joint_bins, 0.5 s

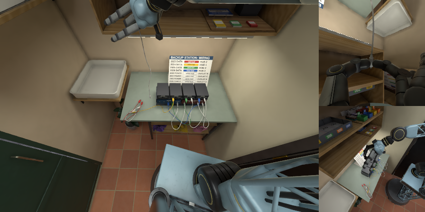R joints -27 -5 14 107 27 26 -121, 540 487 683, 49 65 -58, -80 59 0, 3, tips 0 -16 158, 30 126 155, 0 11 160, -30 121 161. Torso joints 601. Base. Camera 8 223 899, 53 16 -83, 28 -96 0

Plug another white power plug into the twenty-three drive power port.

128 128 128 128 128 128 128 0 128 128 128 128 128 128 128 128 128 128 128 128 128 128 128 128
